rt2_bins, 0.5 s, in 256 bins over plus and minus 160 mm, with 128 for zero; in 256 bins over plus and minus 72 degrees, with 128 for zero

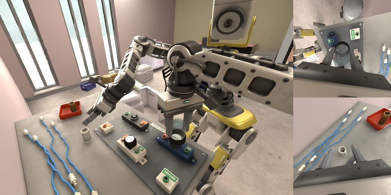R 644 -77 118, 74 -22 -64, -28 -96 0, 56. L 400 176 157, 0 0 -100, 100 -5 0, 46. Base. Camera 593 416 426, -34 -81 -47, -91 40 -4

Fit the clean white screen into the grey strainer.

0 128 132 120 128 128 128 124 128 128 128 128 128 128 171 128 128 128
